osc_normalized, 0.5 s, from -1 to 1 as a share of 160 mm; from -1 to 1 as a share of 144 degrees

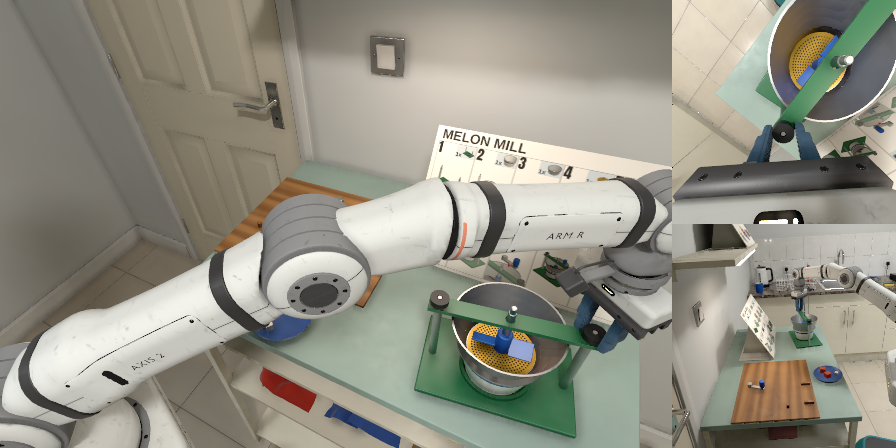R 681 -401 169, 1 -1 -100, 36 93 -1, 32. Base. Camera 224 -432 693, 45 60 -66, 75 -66 -8

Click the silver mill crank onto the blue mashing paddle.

[0.009, 0.178, 0.335, 0.000, 0.000, 0.063, 0.23, 0.000, 0.000, 0.000]
